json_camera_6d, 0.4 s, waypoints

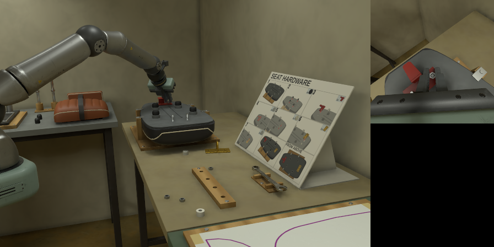R -78 -112 1647, 26 57 78, 94 4 -35, 12. Base. Camera 418, -4 -97 -25
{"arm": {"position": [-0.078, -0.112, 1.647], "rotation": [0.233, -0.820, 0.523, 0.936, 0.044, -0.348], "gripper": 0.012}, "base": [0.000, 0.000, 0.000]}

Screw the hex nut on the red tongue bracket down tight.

{"arm": {"position": [-0.078, -0.111, 1.647], "rotation": [0.586, -0.766, 0.264, 0.586, 0.176, -0.791], "gripper": 0.000}, "base": [0.000, 0.000, 0.000]}
